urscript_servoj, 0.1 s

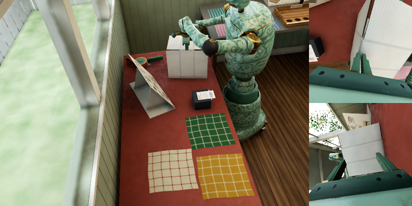R joints -21 48 17 107 164 -73 13, 379 -308 134, 45 89 1, 1 0 -100, 90. L joints 119 29 -94 103 143 -99 94, 451 65 279, -3 -18 -98, -17 -97 18, 6. Torso joints 293. Base. Camera 606 1687 1353, 6 -72 -70, -99 3 -11
servoj([-0.3635, 0.8361, 0.3001, 1.8645, 2.8632, -1.2741, 0.2236]) # right
rq_move(46) # right
servoj([2.0733, 0.5111, -1.6415, 1.7923, 2.4984, -1.7300, 1.6329]) # left
rq_move(242) # left
set_torso([0.293])
set_base([0.000, 0.000, 0.0000])

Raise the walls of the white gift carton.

servoj([-0.3611, 0.8366, 0.2985, 1.8640, 2.8632, -1.2742, 0.2218]) # right
servoj([2.0657, 0.5063, -1.6448, 1.7928, 2.4946, -1.7253, 1.6336]) # left
rq_move(237) # left
set_base([0.000, 0.000, -0.0001])
